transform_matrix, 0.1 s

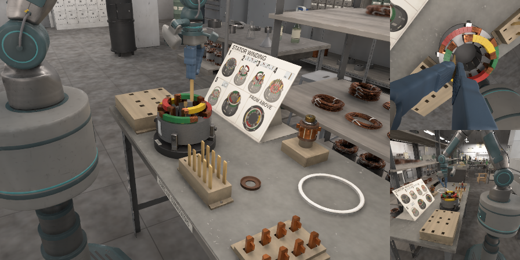R 454 -240 243, -2 0 -100, -98 -19 2, 3. Base. Camera -292 -941 567, 65 60 -46, 68 -74 0
matrix: 0.189 -0.982 -0.022 0.454 -0.982 -0.189 0.002 -0.240 -0.006 0.021 -1.000 0.243; gripper: 0.003
base: 0.000 0.000 0.000

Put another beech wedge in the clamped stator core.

matrix: 0.189 -0.982 -0.017 0.454 -0.982 -0.189 0.004 -0.240 -0.007 0.016 -1.000 0.226; gripper: 0.000
